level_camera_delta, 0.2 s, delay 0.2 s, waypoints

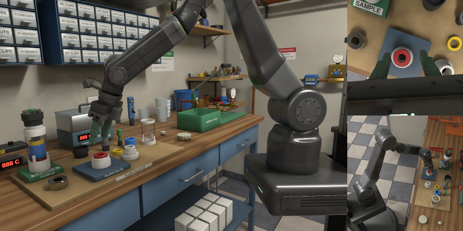R -241 203 718, -36 93 10, 27 0 96, 55. Base. Camera 321, -1 19 98, 100 3 0

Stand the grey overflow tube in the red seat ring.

R491462531500498499491 B500500500
